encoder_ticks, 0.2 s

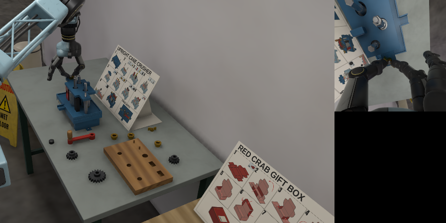R joints -29 66 42 67 -43 62 -86, 605 651 188, 0 0 -100, -94 35 0, 8, tips 0 -19 174, 30 95 176, 0 13 176, -30 94 176. Torso joints 596. Base. Camera 86 -879 973, 51 69 -52, 83 -54 10
1715,2794,2521,2813,1558,2750,1067,8,0,-19,174,30,95,176,0,13,176,-30,94,176,596,0,0,2048

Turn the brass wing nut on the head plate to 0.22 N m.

1712,2791,2512,2816,1565,2746,1106,0,0,-1,166,30,95,176,0,-18,159,-30,94,176,596,0,0,2048
